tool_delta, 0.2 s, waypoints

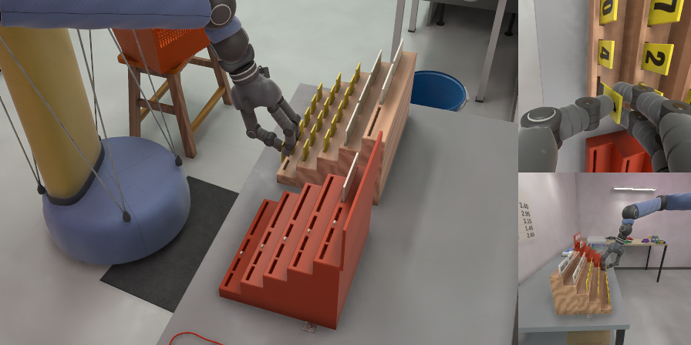R 4 966 1103, 36 92 -13, 87 -38 -33, 0, tips 0 -1 172, 15 19 180, -15 19 180. Base. Camera 1054, -3 69 72, 100 4 0

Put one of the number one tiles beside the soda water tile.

R486512471500500500500t500509495i500492498m500492498 B500500500
